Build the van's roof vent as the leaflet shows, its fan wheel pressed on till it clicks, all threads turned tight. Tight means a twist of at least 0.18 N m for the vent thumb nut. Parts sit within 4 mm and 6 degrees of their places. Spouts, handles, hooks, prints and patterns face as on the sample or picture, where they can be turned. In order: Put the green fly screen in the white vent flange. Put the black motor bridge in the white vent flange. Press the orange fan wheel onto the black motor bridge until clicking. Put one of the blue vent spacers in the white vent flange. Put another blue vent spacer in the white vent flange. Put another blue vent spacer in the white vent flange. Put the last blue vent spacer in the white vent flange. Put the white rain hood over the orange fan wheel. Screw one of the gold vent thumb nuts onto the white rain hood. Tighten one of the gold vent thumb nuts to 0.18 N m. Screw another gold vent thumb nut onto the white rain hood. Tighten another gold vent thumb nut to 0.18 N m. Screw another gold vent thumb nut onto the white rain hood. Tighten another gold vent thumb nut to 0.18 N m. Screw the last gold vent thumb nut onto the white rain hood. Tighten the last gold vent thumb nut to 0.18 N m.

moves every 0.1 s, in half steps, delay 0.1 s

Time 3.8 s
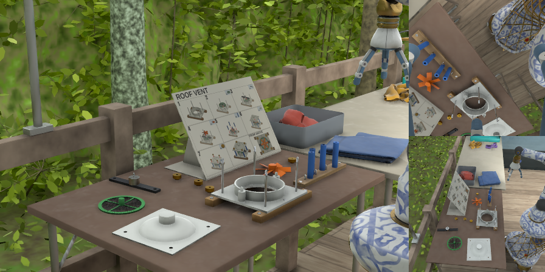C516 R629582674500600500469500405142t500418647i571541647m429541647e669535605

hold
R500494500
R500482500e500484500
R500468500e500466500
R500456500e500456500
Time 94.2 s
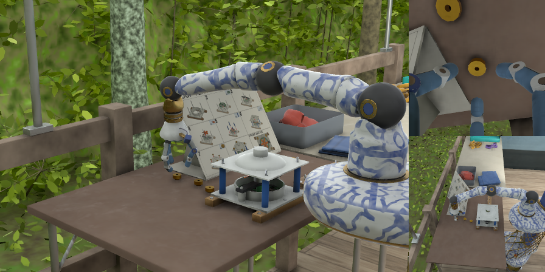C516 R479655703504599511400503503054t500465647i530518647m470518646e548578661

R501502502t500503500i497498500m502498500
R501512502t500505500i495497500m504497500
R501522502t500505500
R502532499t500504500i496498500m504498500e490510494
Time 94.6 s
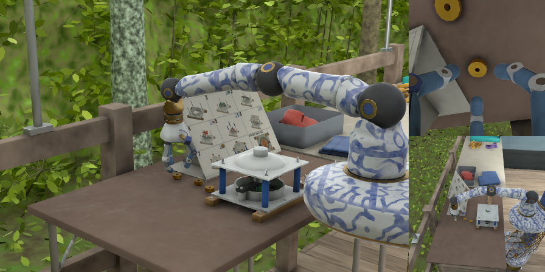C516 R479657704504599511400503503048t500469647i527516647m472516646e548579661

R502536499t500504499i495497498m504498499e486506489
R500526500t500510497i487492495m513493496e486506489
R501518502t500502499i497498499m502499499e491502491
R500510500t500498501i503502501m498501501
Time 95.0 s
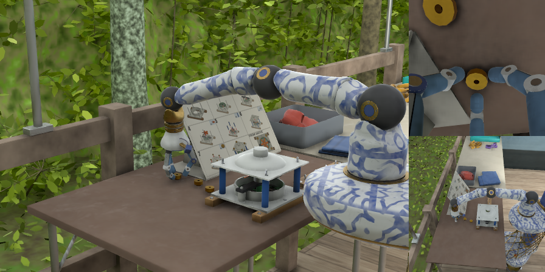C516 R479664704504599511400504503030t500476645i519511644m480512645e545581659

Rt500495502
hold
Ri502501501
Rt500503500i499499500m502499500
Rt500505500i497498500m504498500
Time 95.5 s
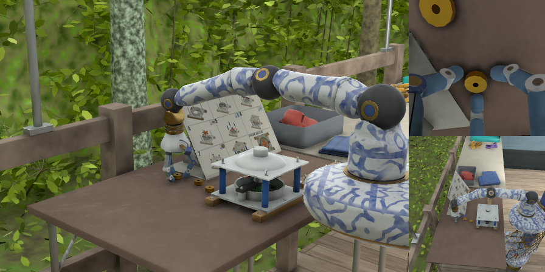C516 R479665704504599511400503503040t500472647i524514646m476514646e545581658

Rt500505500i496498500
Rt500505500i496498500m504498500
Rt500505500i496498500m504498500
Rt500505500i496498500m504498500
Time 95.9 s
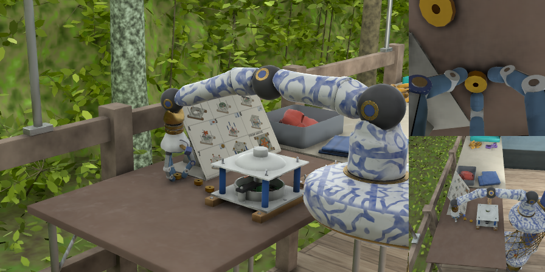C516 R479665704504599511400503503030t500479647i520512646m480512646e545581658

Rt500505500i496498500m504498500
Rt500499500i496498500m499500500
Rt500503498i497498498m504497498
Rt500508496i492495495m509494495
Rt500511495i490493494m513493494
